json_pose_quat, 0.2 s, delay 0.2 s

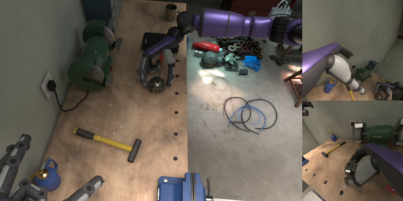R 589 -626 58, -11 70 -71, 99 16 0, 85, tips 27 25 218, 41 136 220, 11 136 219, -17 70 115, -37 68 104. L 810 -39 417, -19 -92 -35, -92 29 -27, 168, tips 26 19 216, 41 -182 218, 11 -183 219, -17 -70 116, -37 -69 104. Camera 588 149 981, 2 -58 -81, -100 -8 3
{"right": {"position": [0.589, -0.626, 0.058], "rotation": [0.291, -0.599, -0.703, -0.250], "gripper": 0.085, "thumb": [0.027, 0.025, 0.218], "index": [0.041, 0.136, 0.220], "middle": [0.011, 0.136, 0.219], "ring": [-0.017, 0.070, 0.115], "little": [-0.037, 0.068, 0.104]}, "left": {"position": [0.810, -0.039, 0.417], "rotation": [0.385, 0.419, -0.705, 0.422], "gripper": 0.168, "thumb": [0.026, 0.019, 0.216], "index": [0.041, -0.182, 0.218], "middle": [0.011, -0.183, 0.219], "ring": [-0.017, -0.070, 0.116], "little": [-0.037, -0.069, 0.104]}}

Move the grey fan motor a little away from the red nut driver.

{"right": {"position": [0.588, -0.626, 0.058], "gripper": 0.078, "thumb": [0.026, 0.033, 0.218], "index": [0.041, 0.135, 0.220], "little": [-0.036, 0.068, 0.104]}, "left": {"rotation": [0.385, 0.419, -0.706, 0.423], "thumb": [0.026, 0.018, 0.216], "middle": [0.010, -0.183, 0.219], "little": [-0.037, -0.068, 0.104]}}
